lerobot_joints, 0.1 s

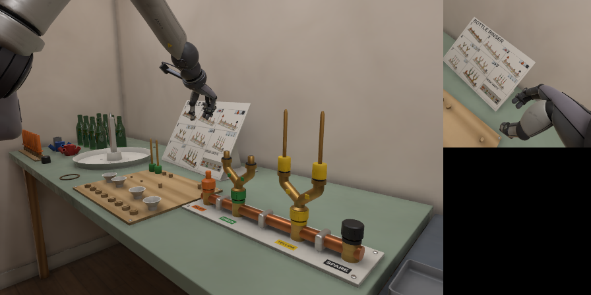R joints 147 6 4 104 60 -10 -53, 567 -95 232, 2 31 -95, 100 0 2, 38, tips 13 14 105, 20 64 105, 5 65 106, -8 34 55. Torso joints 761. Base. Camera -16 -775 318, 69 70 -20, 71 -71 -1
{"j1.pos": 147.4, "j2.pos": 5.9, "j3.pos": 3.9, "j4.pos": 104.0, "j5.pos": 60.2, "j6.pos": -10.2, "j7.pos": -53.2, "grip.pos": 48, "thumb_x.pos": 12.8, "thumb_y.pos": 13.6, "thumb_z.pos": 104.6, "index_x.pos": 19.5, "index_y.pos": 64.3, "index_z.pos": 105.2, "middle_x.pos": 5.1, "middle_y.pos": 64.6, "middle_z.pos": 105.7, "ring_x.pos": -8.2, "ring_y.pos": 34.1, "ring_z.pos": 55.2, "t1.pos": 760.6, "forward.pos": 0.0, "left.pos": 0.0, "turn_left.pos": 0.0}

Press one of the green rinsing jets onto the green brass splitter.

{"j1.pos": 140.7, "j2.pos": 3.2, "j3.pos": 11.9, "j4.pos": 100.4, "j5.pos": 61.4, "j6.pos": -4.2, "j7.pos": -52.7, "grip.pos": 48, "thumb_x.pos": 12.9, "thumb_y.pos": 13.7, "thumb_z.pos": 104.6, "index_x.pos": 19.5, "index_y.pos": 64.5, "index_z.pos": 105.2, "middle_x.pos": 4.7, "middle_y.pos": 65.1, "middle_z.pos": 105.7, "ring_x.pos": -8.2, "ring_y.pos": 34.1, "ring_z.pos": 55.3, "t1.pos": 760.6, "forward.pos": 0.1, "left.pos": 0.0, "turn_left.pos": 0.0}
